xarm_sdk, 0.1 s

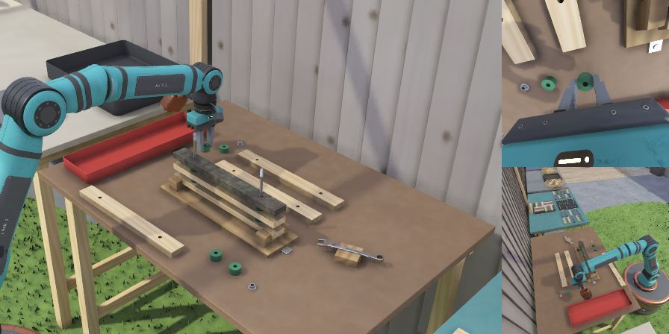R 863 -165 60, -1 0 -100, -98 21 1, 29. Camera -587 -1222 1052, 73 45 -51, 54 -84 3
arm.set_servo_cartesian([863.3, -165.0, 59.5, 179.7, -0.2, -102.3])
arm.set_gripper_position(224)

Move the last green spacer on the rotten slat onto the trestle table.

arm.set_servo_cartesian([873.7, -160.0, 28.4, 179.8, 0.0, -102.3])
arm.set_gripper_position(154)
